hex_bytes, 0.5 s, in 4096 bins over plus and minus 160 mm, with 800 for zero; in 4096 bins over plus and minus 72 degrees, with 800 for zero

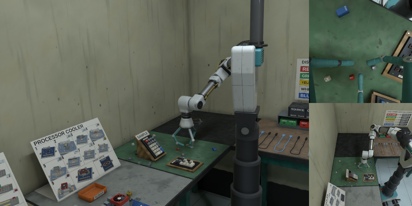R 159 704 1623, 0 100 0, -68 0 -74, 39, tips 0 -26 168, 22 13 168, -22 13 168. Base. Camera 724, -1 24 97, 100 6 0

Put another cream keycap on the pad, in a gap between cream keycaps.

58842E8A8808802852C66800800800800800800800800800800800800
